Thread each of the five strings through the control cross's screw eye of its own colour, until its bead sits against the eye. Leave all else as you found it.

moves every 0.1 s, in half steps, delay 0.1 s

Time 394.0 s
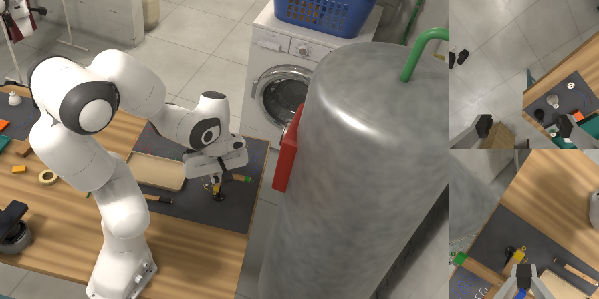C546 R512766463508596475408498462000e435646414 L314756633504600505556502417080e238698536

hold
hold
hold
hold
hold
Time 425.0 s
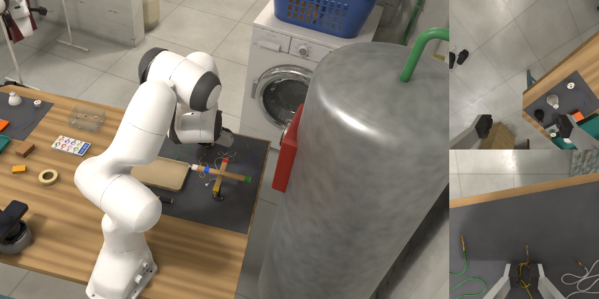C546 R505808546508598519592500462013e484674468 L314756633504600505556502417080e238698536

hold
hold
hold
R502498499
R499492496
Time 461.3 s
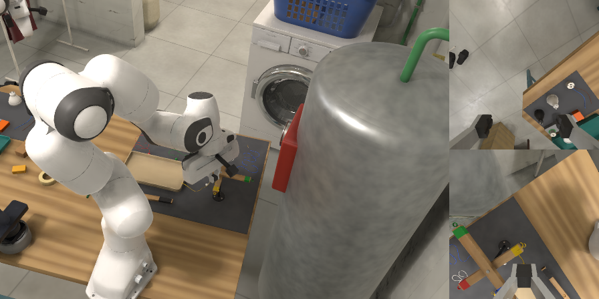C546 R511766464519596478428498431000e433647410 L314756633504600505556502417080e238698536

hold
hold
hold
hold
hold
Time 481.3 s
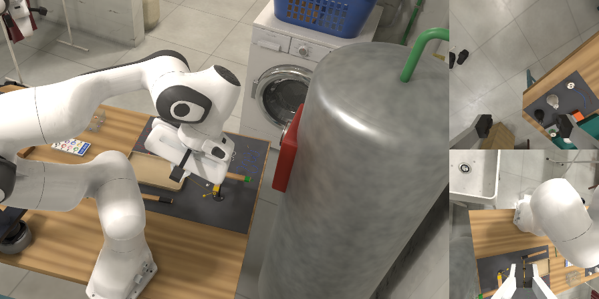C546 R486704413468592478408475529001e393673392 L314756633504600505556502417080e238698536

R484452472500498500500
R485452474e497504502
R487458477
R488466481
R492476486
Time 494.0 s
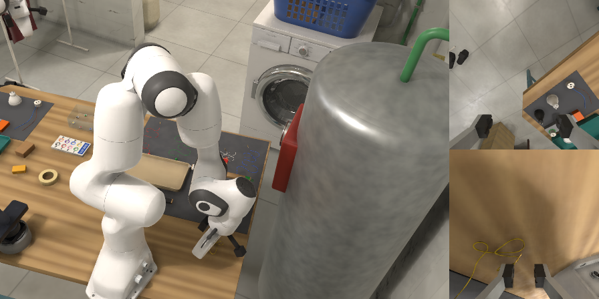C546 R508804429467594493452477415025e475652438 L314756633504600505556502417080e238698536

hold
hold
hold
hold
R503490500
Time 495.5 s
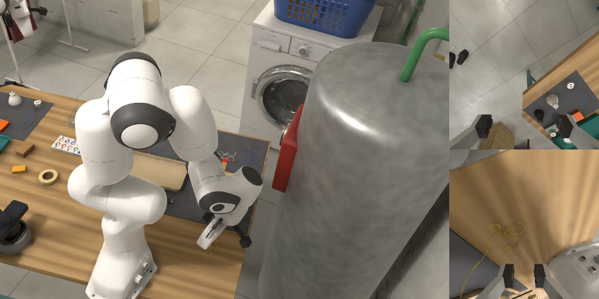C546 R511794431467594493452477415025e468647414 L314756633504600505556502417080e238698536

R498498501500498500500
R499496506502496499500
R501494512504496499500
R503490518506492501500e493498498
R505486524506490501500e490498500
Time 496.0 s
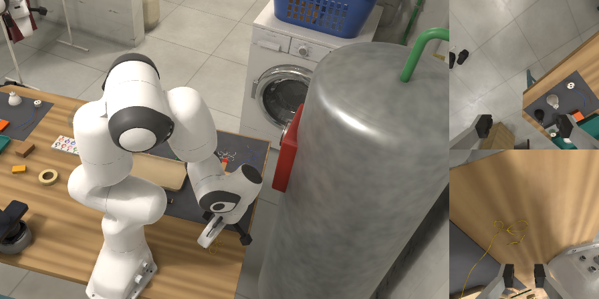C546 R511792433467594494456479413025e467647412 L314756633504600505556502417080e238698536

R505484526507488500500e486498498
R505480529510486500500e482496496
R505474534510484500500e478496494
R508470534509484498500e474496495
R507470532509484496500e472496499
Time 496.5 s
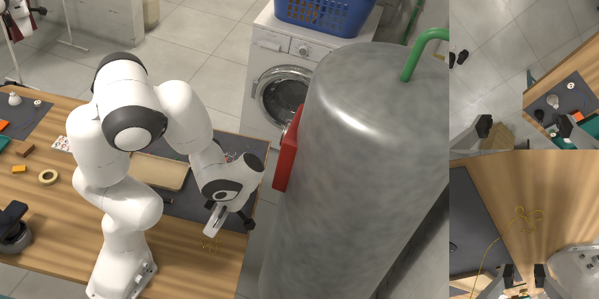C546 R513786442469595497468487406025e461646411 L314756633504600505556502417080e238698536

R506470531509482496500e470496503
R506470528508482497500e469496506
R507470525506484498500e470498507
R504474522503486498500e472498509
R502476519502486496500e473498511
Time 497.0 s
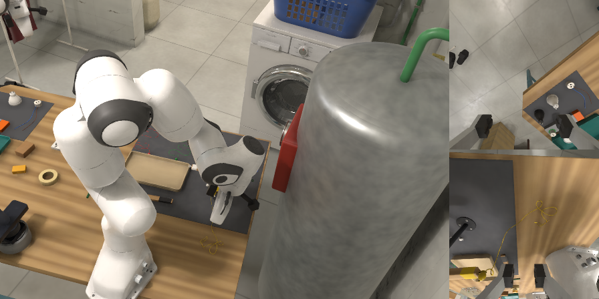C546 R514778449473596498483494402025e453645412 L314756633504600505556502417080e238698536

R501480514502488496500e476500511
R501484512502490499500e480500510
R502488509500492500500e487500510
R502492506e490500507
hold
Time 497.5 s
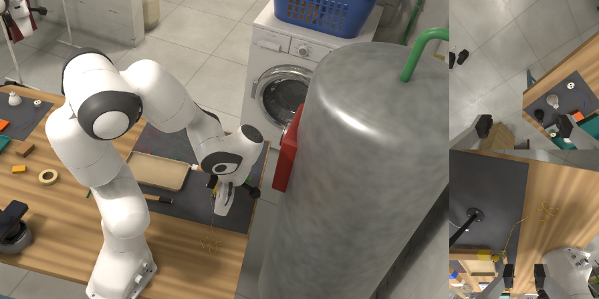C546 R515774452475597497492495400025e448645415 L314756633504600505556502417080e238698536

R498500501500500500500
hold
hold
hold
R499490538501476494500
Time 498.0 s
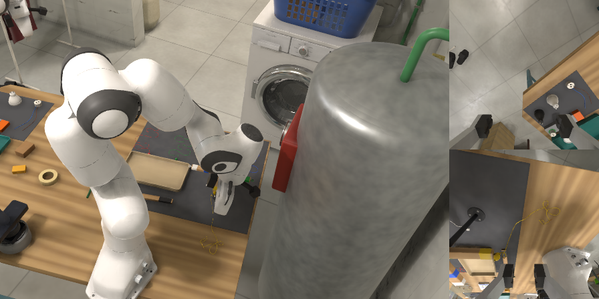C546 R514774452475597497492495400025e448645415 L314756633504600505556502417080e238698536

R499480578502454489500
R499484601502446486500
R498494607505448486500 L500500500
R499504611507450487500
R502510614510452487500
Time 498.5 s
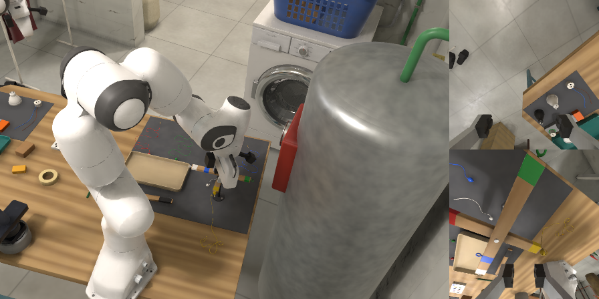C546 R514771478489599492538496407025e452645421 L314756633504600505556502417080e238698536

R504514618515454486500
R507512621518456484500
R508512620521458481500
R509510614524460479500
R507512605524464479500
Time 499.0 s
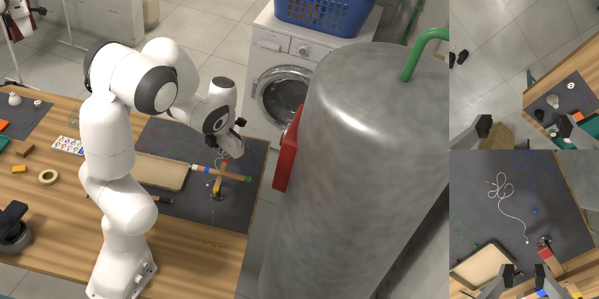C546 R515774511506600506572500431025e463648435 L314756633504600505556502417080e238698536

R504518595523470480495
R500534576517474482500
R497550555513476485500
R494566535510480490495
R491576522506486495500
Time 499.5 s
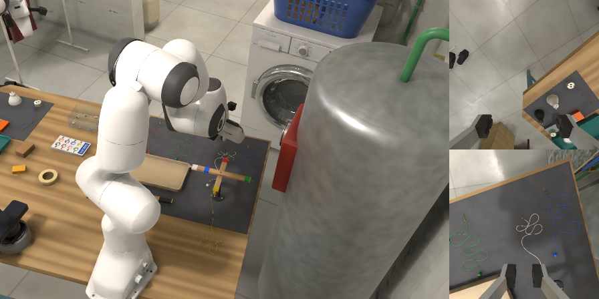C546 R514785529516596522587497450015e473656450 L314756633504600505556502417080e238698536

R491576514504490499500
R491572512506492501500
R494554509510494500500
R498534507510496500500 L500500500
R504514505507498500497
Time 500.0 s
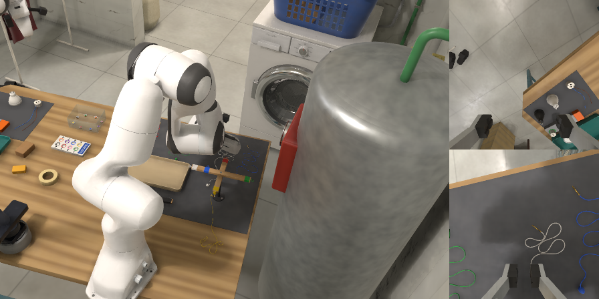C546 R512801533515595529590500457015e479667463 L314756633504600505556502417080e238698536

R501506502503500500497
R500500500500500500497
R500500500500500500500
hold
hold
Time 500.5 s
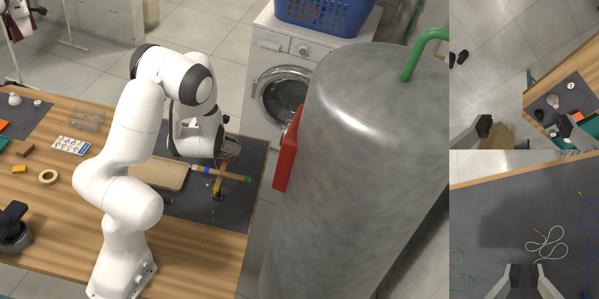C546 R512802533514594530590500457012e479667463 L314756633504600505556502417080e238698536

hold
R501504504497500502500
R506508511492500503500
R511514517488500504500
R510520523488500507500
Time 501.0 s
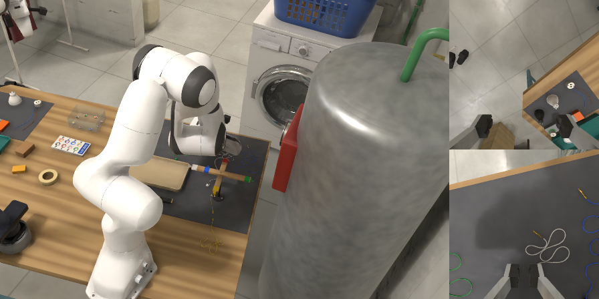C546 R513804535513596525590500457012e482669463 L314756633504600505556502417080e238698536

R510520520488500507500
R507516515491500504500
R503510508
R502508499
R500506500
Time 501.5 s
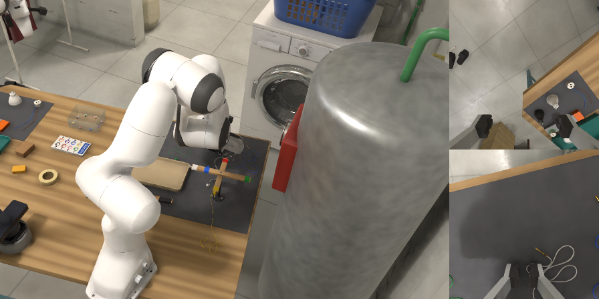C546 R515808538509598519590500457012e486673465 L314756633504600505556502417080e238698536

R498506501 L500500500
hold
R502502499
hold
R500502500
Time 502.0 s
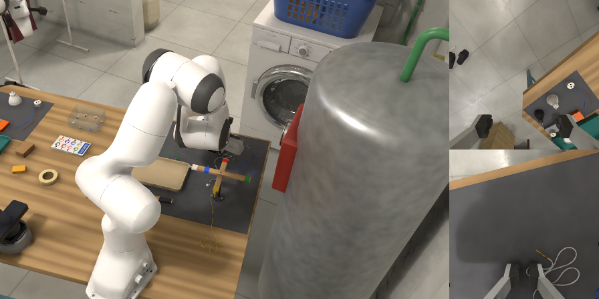C546 R515809538509598519590500457012e487673465 L314756633504600505556502417080e238698536

hold
R500502500
R500502500
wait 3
R500502500500500500497
hold
R500502500500500500497
R500502500500500500497
hold
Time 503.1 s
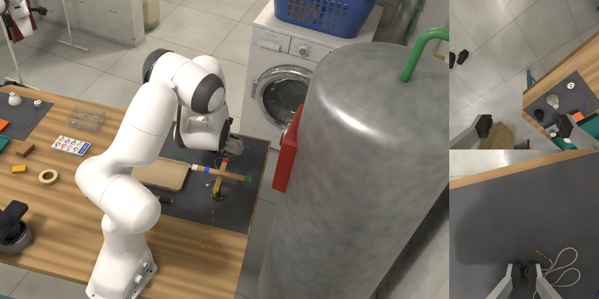C546 R515809538509598519590500457008e487673465 L314756633504600505556502417080e238698536

hold
R500502500500500500497
hold
hold
hold
R500494500500502500500
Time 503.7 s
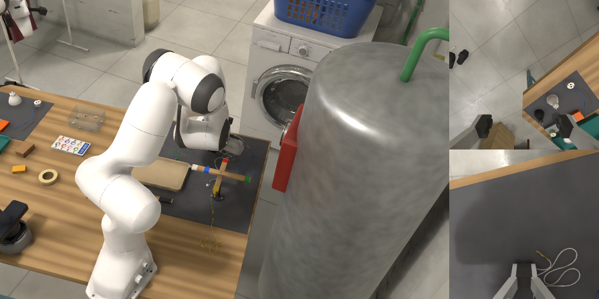C546 R515809539509598519590500457000e486673465 L314756633504600505556502417080e238698536

R500482500500506500500
R503458508502518499500
R505436514502534499500
R506424518502546499500
R506424518503552498500
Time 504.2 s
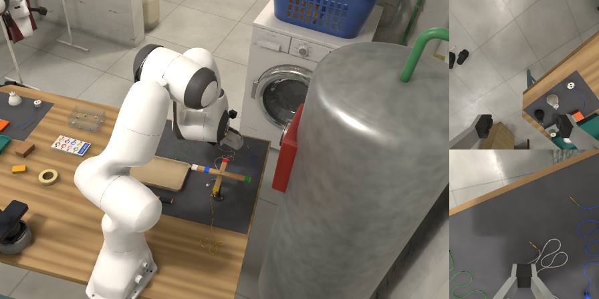C546 R516796541514597517577500436000e479666462 L314756633504600505556502417080e238698536

R505440514502542496500
R503460510500526497500
R501482504500512500500
R501494502
hold
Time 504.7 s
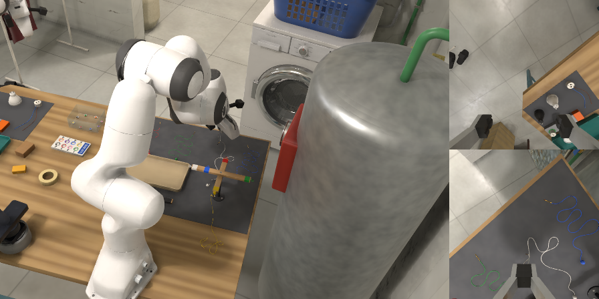C546 R517787543519597515560500420000e473662459 L314756633504600505556502417080e238698536

hold
hold
R500500500
hold
hold
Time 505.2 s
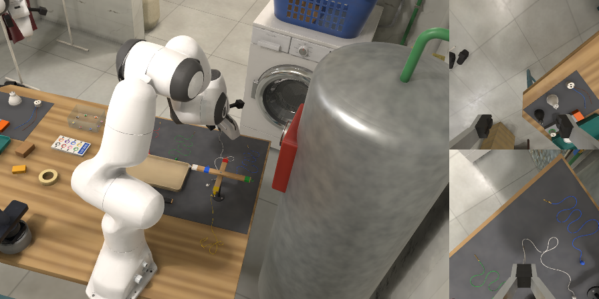C546 R517787543519597515560500420000e473662459 L314756633504600505556502417080e238698536

hold
hold
hold
hold
hold
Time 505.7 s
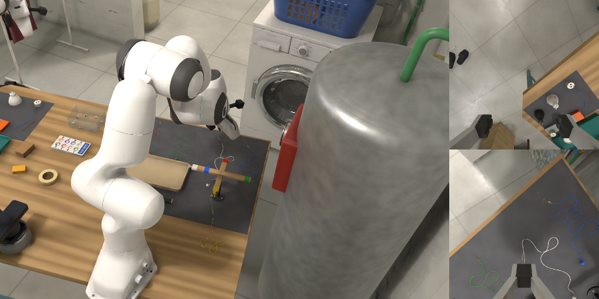C546 R517787543519597515561500420000e473662459 L314756633504600505556502417080e238698536

hold
hold
hold
hold
hold
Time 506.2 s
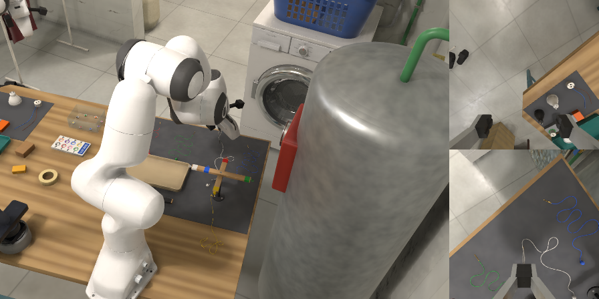C546 R517787543519597515561500420000e473662459 L314756633504600505556502417080e238698536

hold
hold
hold
hold
hold
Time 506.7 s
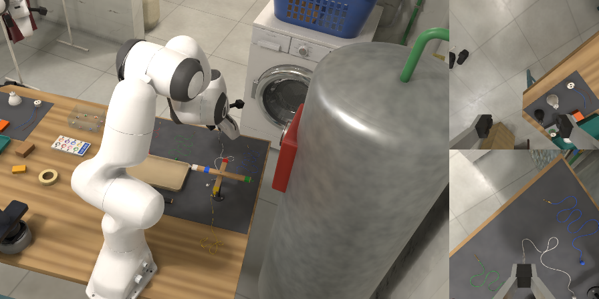C546 R517787543519597515561500420000e473662459 L314756633504600505556502417080e238698536

hold
hold
hold
hold
hold
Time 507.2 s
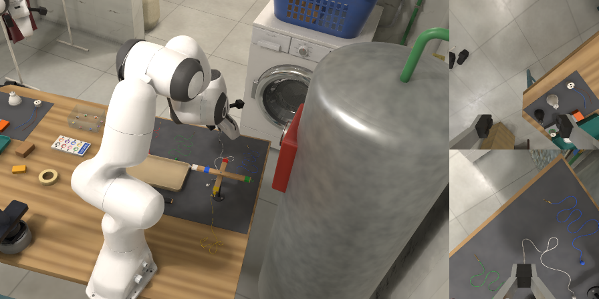C546 R517787543519597515561500420000e473662459 L314756633504600505556502417080e238698536

R500500500500502500500
R500498500501508502500
R499496498501518504500
R496492495502536509500
R496488491505552514500
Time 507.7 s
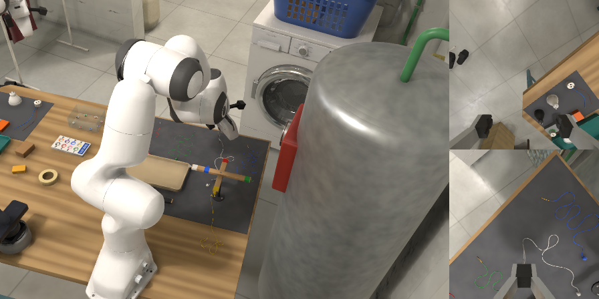C546 R516786542518598513547503412000e472661459 L314756633504600505556502417080e238698536

R494484489507568515500
R493480488505582519500
R490478487503588520500
R493478485503590520500
R492480486502590519500
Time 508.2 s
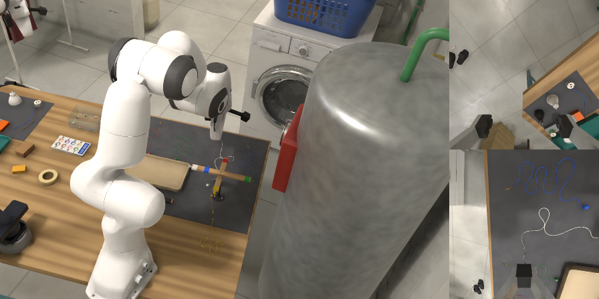C546 R515781539508599507469509405000e469658455 L314756633504600505556502417080e238698536

R493480488498590517500
R493478488497590515500
R492480486494592515500
R492480486493592513500
R492480486490588513500
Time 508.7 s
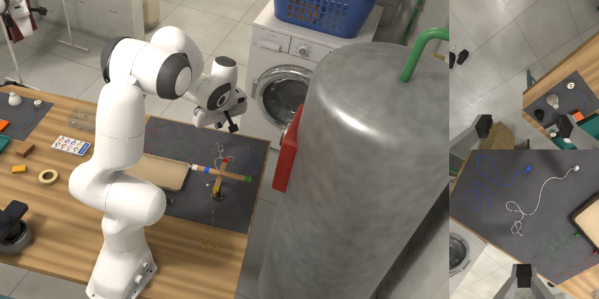C546 R512775535497600502406497466000e466655452 L314756633504600505556502417080e238698536

R497486492493554508500
hold
hold
hold
R500500500500500500500
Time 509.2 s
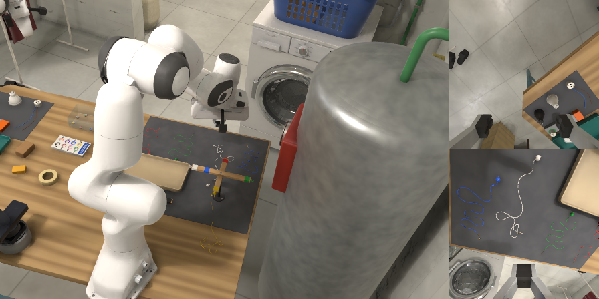C546 R512774534493600500401493489000e465655451 L314756633504600505556502417080e238698536

hold
hold
hold
hold
hold
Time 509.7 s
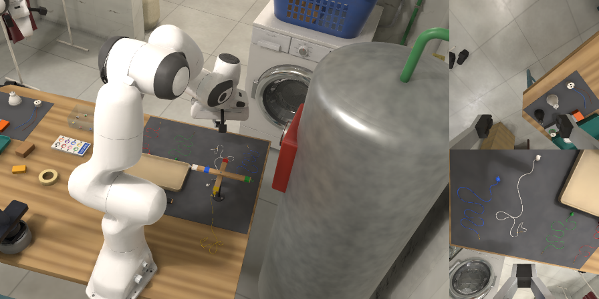C546 R512774534493600500401493490000e465655451 L314756633504600505556502417080e238698536

hold
hold
hold
hold
hold
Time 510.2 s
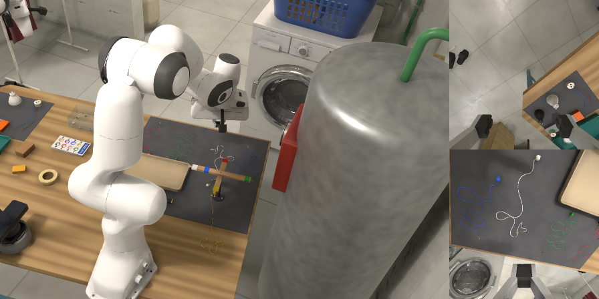C546 R512774534493600500401493490000e465655451 L314756633504600505556502417080e238698536

hold
hold
hold
hold
hold
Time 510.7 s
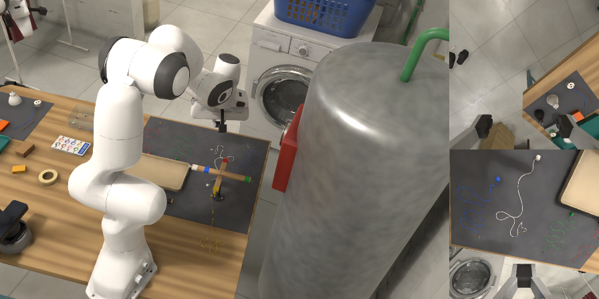C546 R512774534493600500401493490000e465655451 L314756633504600505556502417080e238698536

hold
hold
hold
hold
hold
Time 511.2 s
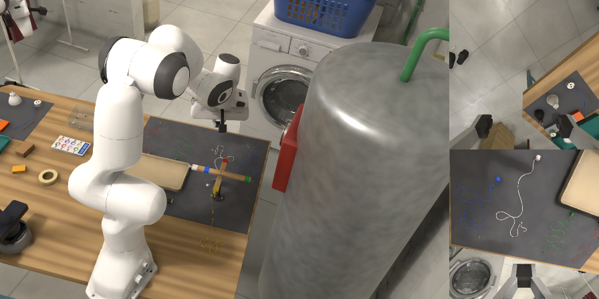C546 R512774534493600500401493490000e465655451 L314756633504600505556502417080e238698536

hold
hold
hold
hold
hold
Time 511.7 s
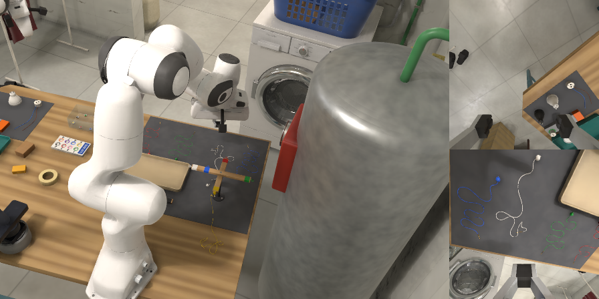C546 R512774534493600500401493490000e465655451 L314756633504600505556502417080e238698536

hold
hold
hold
hold
hold
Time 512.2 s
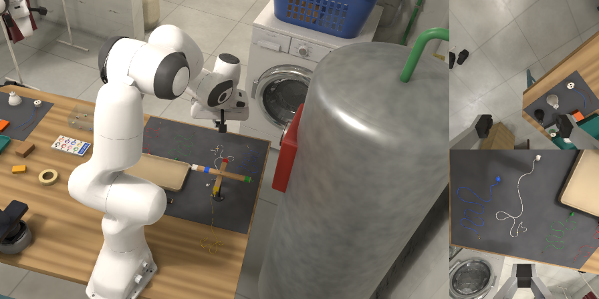C546 R512774534493600500401493490000e465655451 L314756633504600505556502417080e238698536

hold
hold
hold
hold
hold
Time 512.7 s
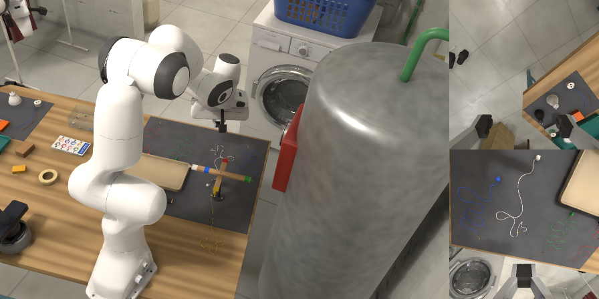C546 R512774534493600500401493490000e465655451 L314756633504600505556502417080e238698536

hold
hold
hold
hold
hold
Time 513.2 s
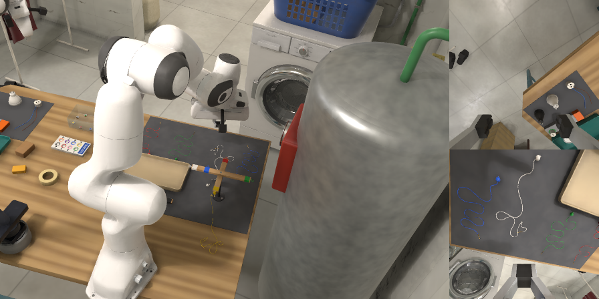C546 R512774534493600500401493490000e465655451 L314756633504600505556502417080e238698536

hold
hold
hold
hold
hold
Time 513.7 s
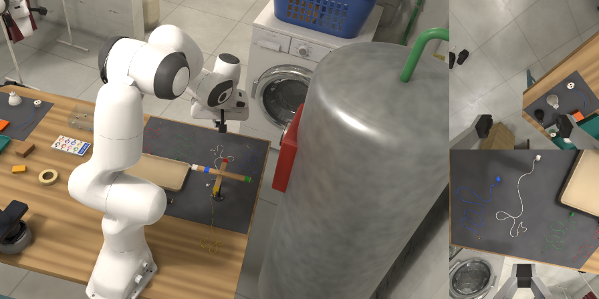C546 R512774534493600500401493490000e465655451 L314756633504600505556502417080e238698536

hold
hold
hold
R500506500499512498513
R500512500498528497500
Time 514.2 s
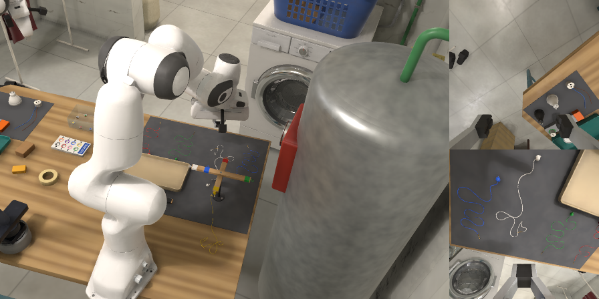C546 R512774534494600500400494494000e465655452 L314756633504600505556502417080e238698536

R500524500495550494500
R500532500496568491500
R502540499497576490500
R502540499496580488500
R500542500497584487500
